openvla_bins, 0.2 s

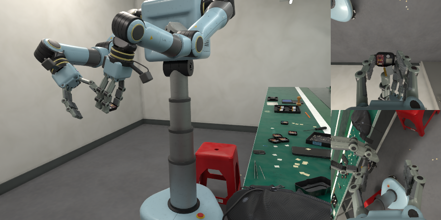R -225 -11 673, 63 75 -19, -77 63 -7, 76. L -166 -13 671, -31 86 39, -49 21 -85, 45. Camera 354, -5 -98 -20

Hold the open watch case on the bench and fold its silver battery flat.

136 126 127 136 125 141 186 128 128 128 128 128 128 89
